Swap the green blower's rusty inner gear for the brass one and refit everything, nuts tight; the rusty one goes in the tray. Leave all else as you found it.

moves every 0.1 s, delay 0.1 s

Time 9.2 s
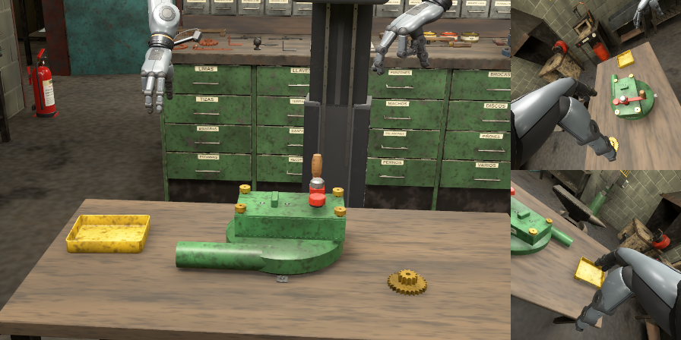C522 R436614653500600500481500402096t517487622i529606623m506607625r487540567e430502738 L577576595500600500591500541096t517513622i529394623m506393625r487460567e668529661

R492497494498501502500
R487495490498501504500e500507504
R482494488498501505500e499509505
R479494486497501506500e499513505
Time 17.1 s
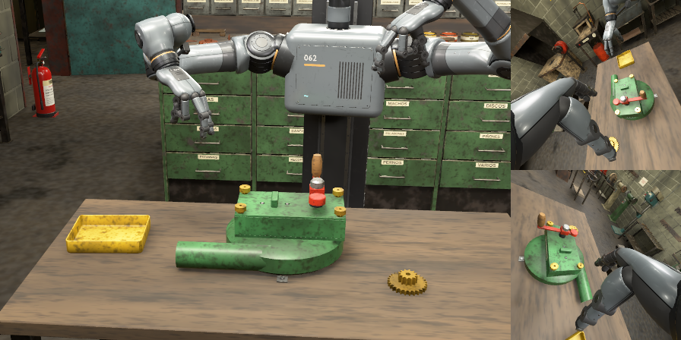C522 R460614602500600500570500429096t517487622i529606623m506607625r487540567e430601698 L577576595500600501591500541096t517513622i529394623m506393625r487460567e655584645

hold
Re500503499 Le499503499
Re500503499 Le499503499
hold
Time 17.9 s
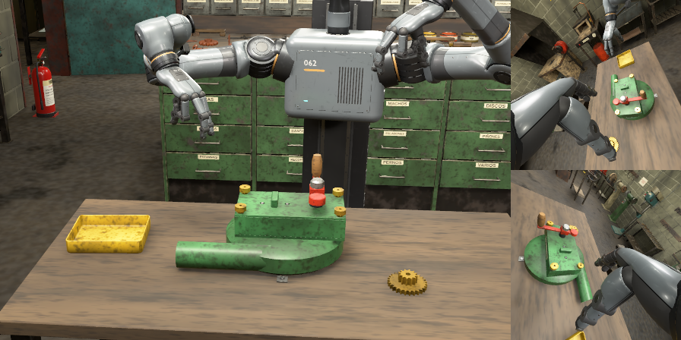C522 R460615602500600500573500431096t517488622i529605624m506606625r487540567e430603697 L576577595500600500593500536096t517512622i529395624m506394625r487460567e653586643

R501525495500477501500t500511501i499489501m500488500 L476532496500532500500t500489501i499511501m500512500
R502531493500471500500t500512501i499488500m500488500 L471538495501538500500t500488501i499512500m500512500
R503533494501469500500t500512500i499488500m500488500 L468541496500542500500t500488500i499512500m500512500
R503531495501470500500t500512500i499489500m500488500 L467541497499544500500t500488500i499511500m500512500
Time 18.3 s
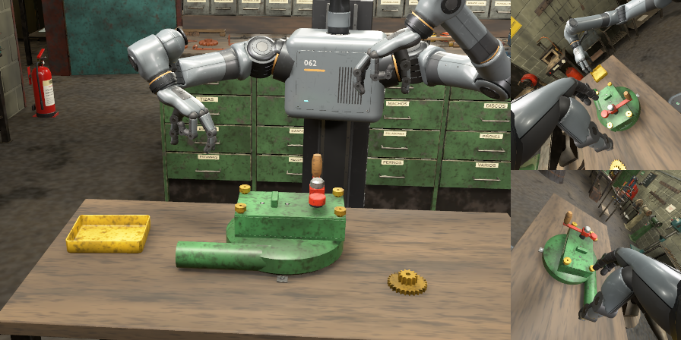C522 R461627600500600500594500465071t517503624i527589625m506591625r487540567e435609688 L564593593500600500598500481071t517498624i527411625m506409625r487460567e641595634

R503525497500475500500t500508500i500495500m500493500e510506485 L466542497500545500500t500489500i499512500m500512500e454510481
R502518498500482500500t500515499i499493500m500493499r500501499e509505485 L466542497500545500500t500489500i499512500m500512500e456495486
R500509499500490500500t500501500i500498500m500498500r500501500 L466542498499545500500t499500500i500500499m500501500e454484490
Rt500502500i500498500m500498500 L467540497499544500500t501485498i500506499m500507498r500500498e449481493
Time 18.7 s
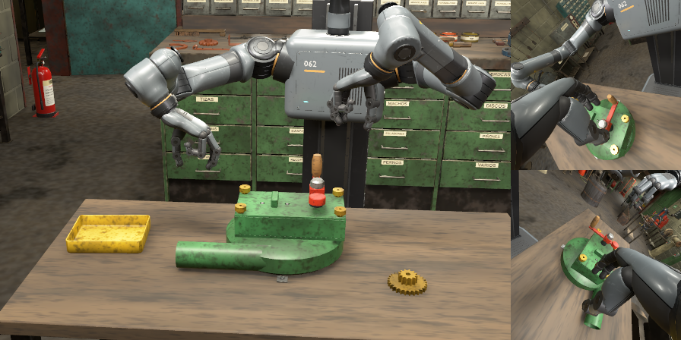C522 R462636599501600500600499493049t517516623i527581625m506582624r487541566e439611681 L549612592500600501564501423047t517486624i526423625m506422625r487460567e621595627

R500500501t501522496i499487498m500487498r500500498 L468540497499543500500t500501500i500503500m500503500r500500499e443480497
Rt499500500i500499500m500498500r500499500 L469538497499541501500t500497500m500505500e440482503
R500500500t500495500 L474532498499534501500t500487498i500506499m500506499e444481507
Rr500500501 L481525498499526500500t503466490i499515496m500515495r500500498e450480512
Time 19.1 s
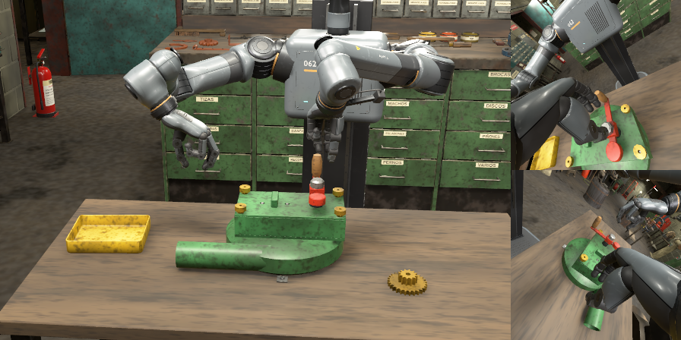C522 R462636599501600500600500493042t517519623i526578625m506578624r487540566e439611681 L536628591500600501509501400037t517480623i526427624m506427624r487460566e595587627

L491512498499515500500t500497500i500502500m500502500r500500501e469486510
L498503499t499512502i501494501m500494502e490495504
Li501491502
hold
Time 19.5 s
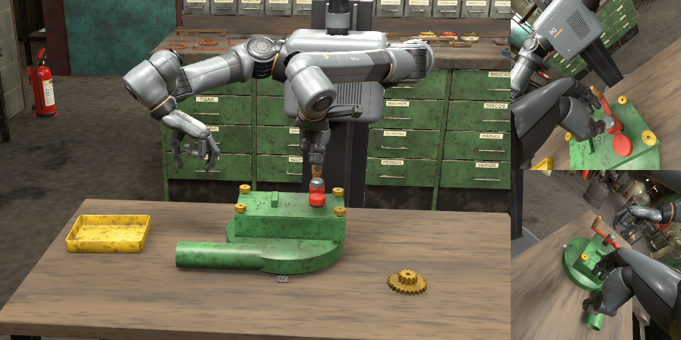C522 R462636599500600500600500493050t517513623i527580625m506580624r487540567e439611681 L533631590500600501496501400033t517477623i526427624m506427624r487460567e587583630

hold
hold
hold
R500500501
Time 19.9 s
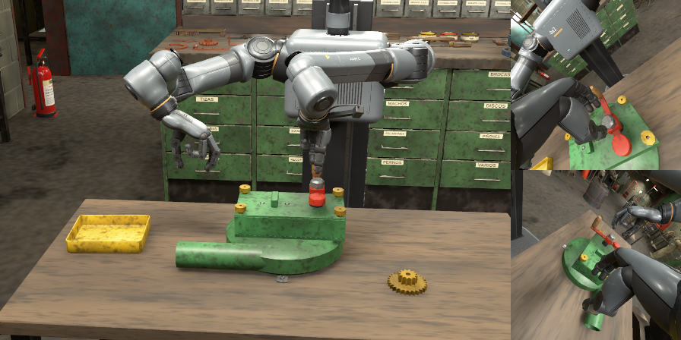C522 R462636599501600500600499493050t517513623i527580625m506580624r487540567e439611681 L533631590500600500496500400038t516480623i526427624m506426624r487460567e587583630

L500500500
R500500500
hold
hold
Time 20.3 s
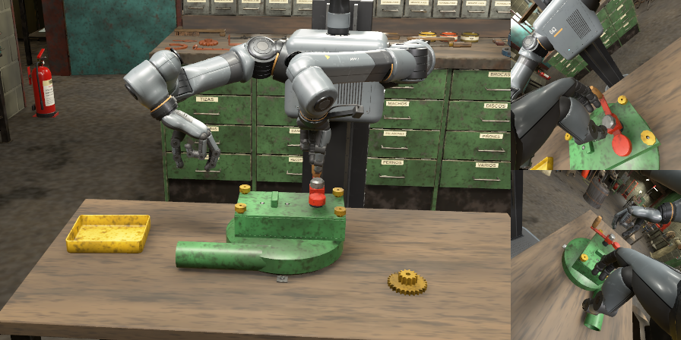C522 R462636599501600500600499493050t517513623i527580625m506580624r487540567e439612681 L533631590500600500496500400038t516480623i526427624m506426624r487460567e587583630

L501508501
L501516501
R500500500 L501520500
L501519500
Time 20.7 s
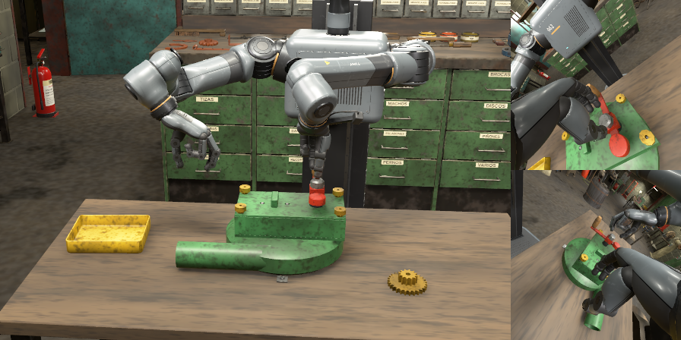C522 R462636599500600500600500493050t517513623i527580625m506580624r487540567e439612681 L533637590500600500496500400038t516480623i526427624m506426624r487460567e588586629

L500515500
L500510500
L500505500
hold
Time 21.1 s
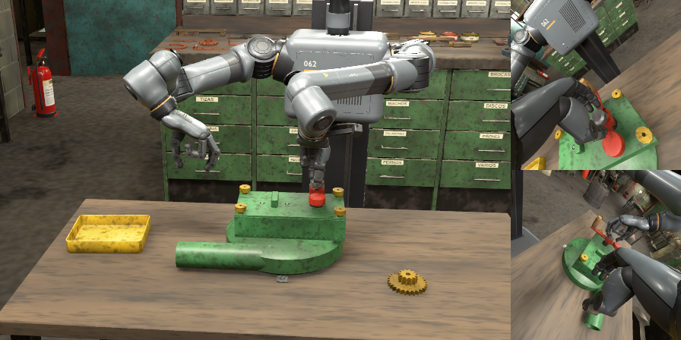C522 R462636599501600500600499493050t517513623i527580625m506580624r487540567e439612681 L533642590500600500496500400038t516480623i526427624m506426624r487460567e588588628

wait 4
L501499500
hold
hold
hold
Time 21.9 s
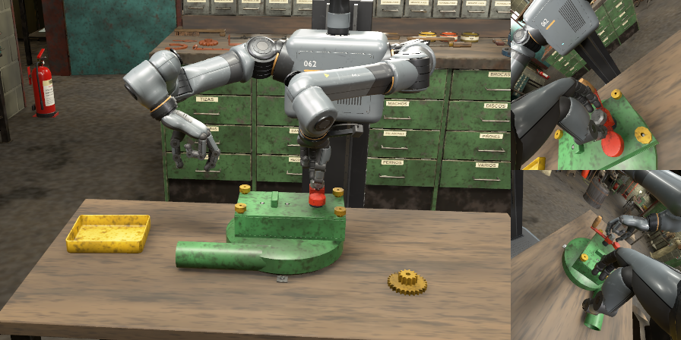C522 R462636599501600500600500493050t517513623i527580625m506580624r487540567e439612681 L534641590500600500496500400038t516480623i526427624m506426624r487460567e589588628

Lt500494500i500504500m500505500
Lt500489500i499510500m500511500
Lt500488500i499511500m500512500
Lt500495500i499505500m500505500
Lt502484495i500506498m500506497r500500498
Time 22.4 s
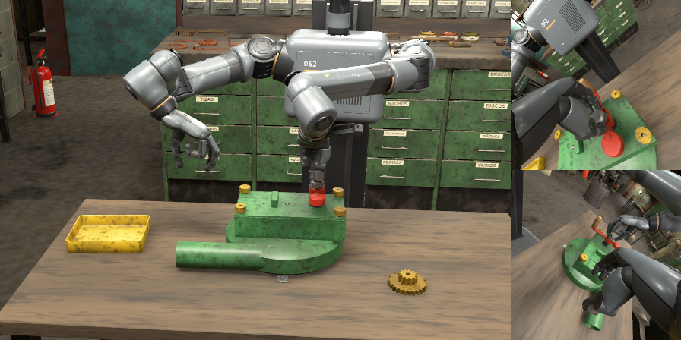C522 R462636599500600500600500493050t517513623i527580625m506580624r487540567e439612681 L534641591500600500496500400026t516475624i525433625m506433626r487460567e589588628

Lt504467486i499514494m500513492r500500497
Lt506456477i498521491m500520489
Lt506459479r500500497
Lt506458478i498524491m500523489r500500497
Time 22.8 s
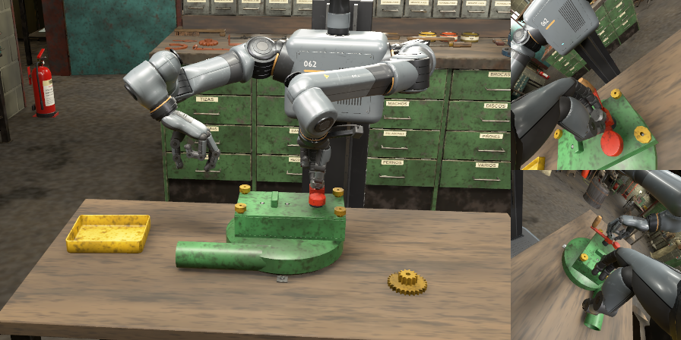C522 R462636599501600500600499493050t517513623i527580625m506580624r487540567e439612681 L534642590500600501496501400022t517471623i525433624m506433624r487460564e589588628

Lr500500497
Lm500523490r500500497
hold
Li498523492r500499497
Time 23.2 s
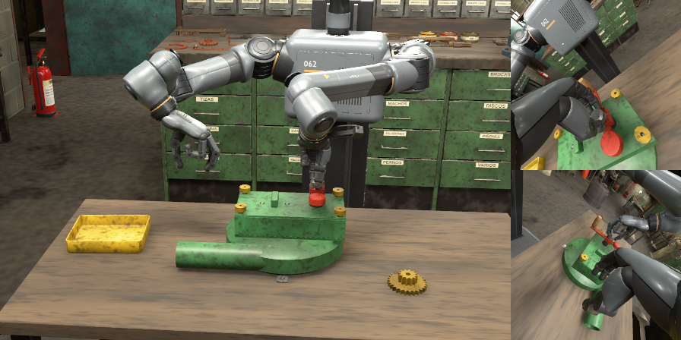C522 R462636599501600500600500493050t517513623i527580625m506580624r487540567e439612681 L534642590500600501496501400022t517471623i525433624m506433624r487460560e589588628

hold
hold
Lr500499499e501506498
L500499501500499500500
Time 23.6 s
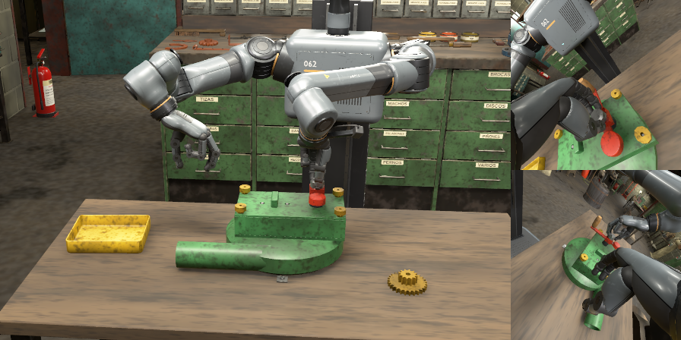C522 R462636599501600500600499493050t517513623i527580625m506580624r487540567e439612681 L534642590500600501496501400022t517471623i525433624m506433624r487459558e589589628

L500499501500497500500
L500498501499494500500
L500498501499490500500
L500499501500486500500
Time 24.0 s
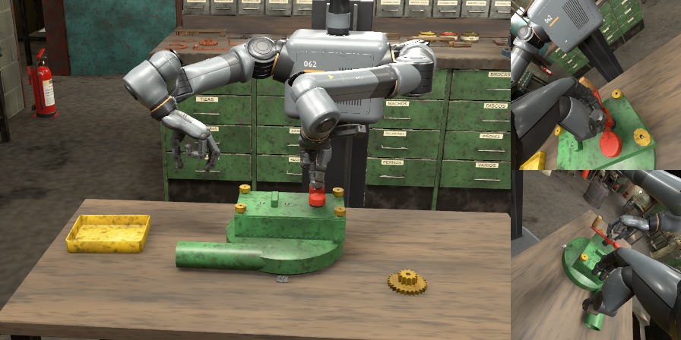C522 R462636599501600500600499493050t517513623i527580625m506580624r487540567e439612681 L534642590500600501506501400022t515471623i525433624m506433624r487458557e592590628

L499499501500481500500
L499499501500478500500
L498499501500477500500
L498499501499476500500t514457478m500524488r500499499e530502498
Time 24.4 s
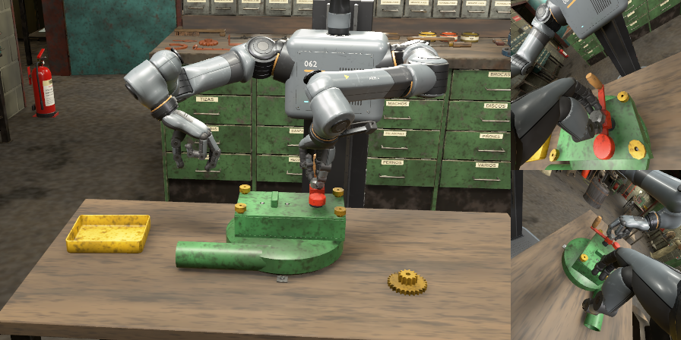C522 R462636599500600500600500493050t517513623i527580625m506580624r487540567e439612681 L535642591501600501535501406021t510471622i525435624m506432625r487458557e601590626

L498499500499476501500
L498499500500472501500
L499499500500461500500
L500499500500452500500e551488509
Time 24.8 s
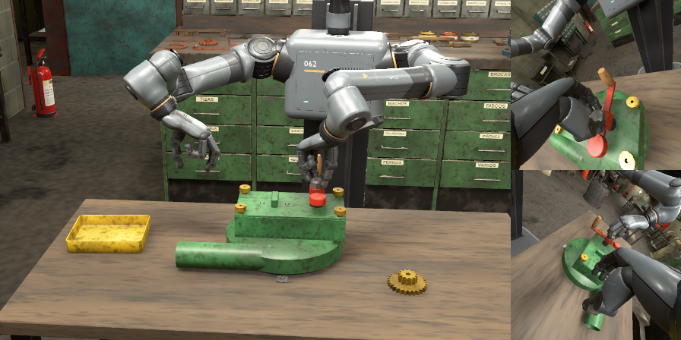C522 R462636599501600500600499493050t517513623i527580625m506580624r487540567e439612681 L534642591501600500573500431022t516472623i525434624m506434624r486457556e617590627

L500499501500449500500
L500499501500449500500
L500499501500451500500e529469516
L499499501499455500500e512452518
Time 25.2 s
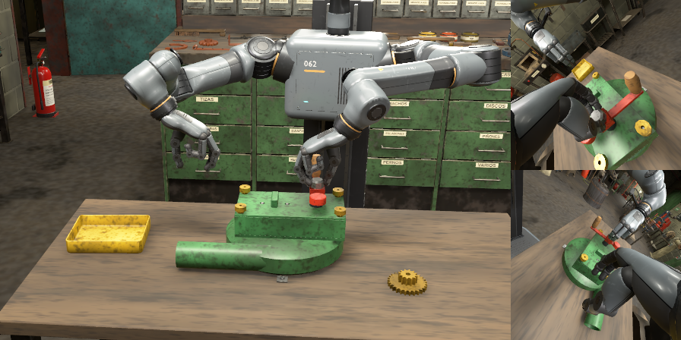C522 R462636599501600500600499493050t517513623i527580625m506580624r487540567e439612681 L534642591501600501600499499022t516472623i525434624m506434624r486457556e633580633

L500499501499460500500e498446518
L500499500500464500500m500522490
L500500500500467500500e491470511
L501500501500466500500
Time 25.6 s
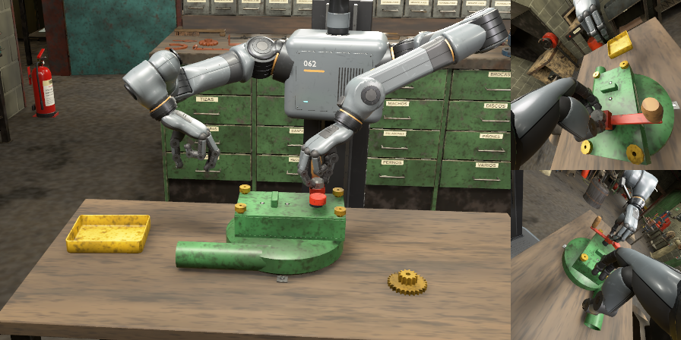C522 R462636599501600500600499493050t517513623i527580625m506580624r487540567e439612681 L533642591500600500585500553022t516472623i525434624m506434624r486457556e632562639

L500500501500464499500e489489502
L500500500500461499500
L500500500500455499500e477494496
L500500500500450499500
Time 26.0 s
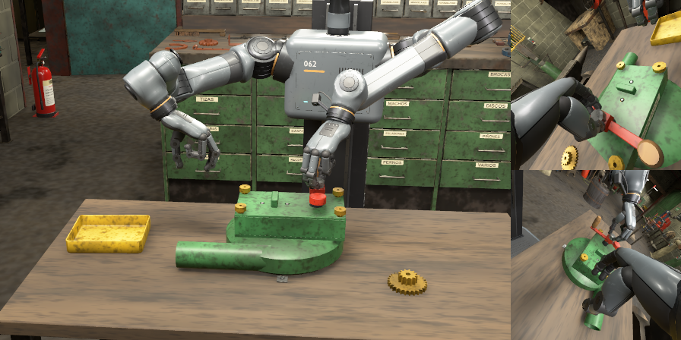C522 R462636599500600500600500493050t517513623i527580625m506580624r487540567e439612681 L533641591499600501541500591022t516471623i525433624m506433625r486457556e626559639

L501500500500448498500e457493495
L501500500500447498500
L501500500500447498500e449499498
L501500499500447498500
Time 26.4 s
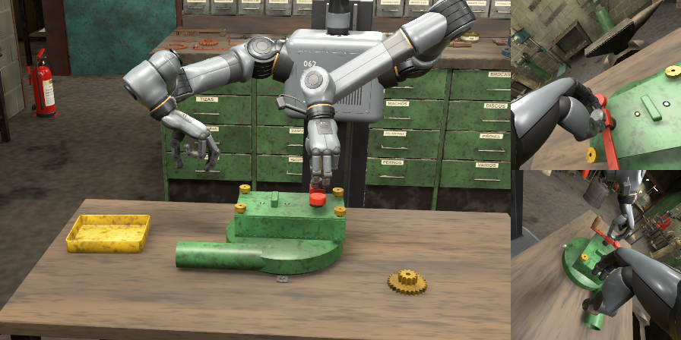C522 R462636599500600500600500493050t517513623i527580625m506580624r487540567e439612681 L533641591499600500465500594022t517471623i525433624m506433624r486457556e607557637

L501500499501447499500e453509499
L502500500501450499500
L502500501500468499500
L501500501500488499500
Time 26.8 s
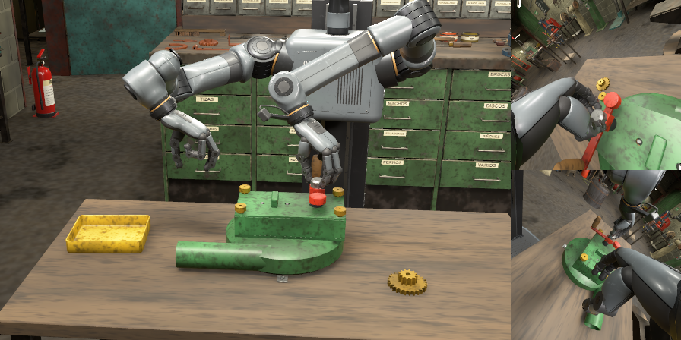C522 R461636599501600500600499493050t517513623i527580625m506580624r487540567e439611681 L533641591501600500414501551022t518471623i525433624m506434624r486457556e590562636

hold
hold
L501499501500500500500
hold
